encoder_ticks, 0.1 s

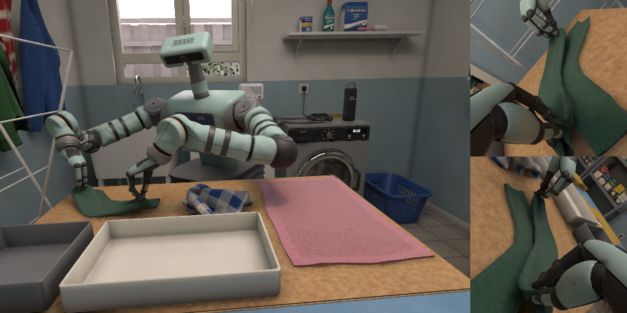R joints 71 45 -32 93 107 -90 8, 592 -89 868, 3 6 -100, 36 93 6, 0, tips 12 30 106, 19 40 105, 4 37 105. L joints 70 60 -39 106 103 -79 22, 567 137 868, 2 -2 -100, -57 82 -3, 0, tips 16 -40 105, 18 -52 105, 4 -36 104. Torso joints 129. Base. Camera 1062 724 1161, -83 -50 -25, -51 86 -2
2860,2560,1682,3107,3266,1030,2134,0,12,30,106,19,40,105,4,37,105,2843,2733,1607,3256,3215,1148,2296,0,16,-40,105,18,-52,105,4,-36,104,129,0,0,2048

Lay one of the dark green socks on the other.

2825,2599,1677,3174,3268,1027,2169,0,16,59,94,15,25,97,4,30,101,2840,2725,1585,3297,3189,1146,2337,0,16,-62,94,17,-39,100,4,-30,101,129,0,0,2048
